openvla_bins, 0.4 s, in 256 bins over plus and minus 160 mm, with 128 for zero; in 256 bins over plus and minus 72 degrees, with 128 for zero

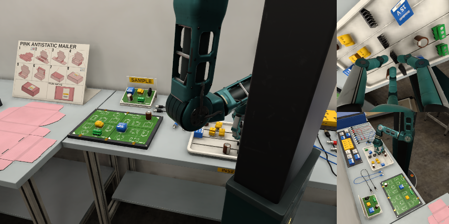R 259 76 836, 0 87 49, 26 48 -84, 26, tips 0 -21 153, 18 11 153, -19 11 152. Base. Camera 534, -1 -87 -49

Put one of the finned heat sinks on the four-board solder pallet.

128 131 129 128 128 128 46 128 128 128 128 128 128 128 128 128 128 128 128
